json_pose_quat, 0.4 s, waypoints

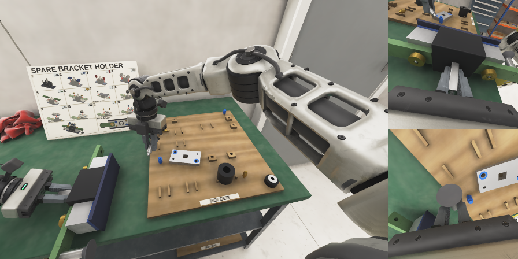R 517 -11 870, -12 9 -99, -54 -84 -1, 17. L 437 226 832, -15 -87 -47, -99 17 0, 16. Base. Head -20 40. Camera 120 -29 1257, 72 -26 -65, -34 -94 0
{"right": {"position": [0.517, -0.011, 0.870], "rotation": [0.028, -0.958, 0.278, 0.070], "gripper": 0.017}, "left": {"position": [0.437, 0.226, 0.832], "rotation": [0.394, 0.553, -0.654, 0.333], "gripper": 0.016}, "base": [0.000, 0.000, 0.000], "head": [-0.350, 0.701]}

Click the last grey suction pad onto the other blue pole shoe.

{"right": {"position": [0.547, 0.065, 0.866], "rotation": [0.126, -0.794, 0.572, 0.166], "gripper": 0.001}, "left": {"position": [0.438, 0.227, 0.832], "rotation": [0.393, 0.555, -0.652, 0.335], "gripper": 0.000}}
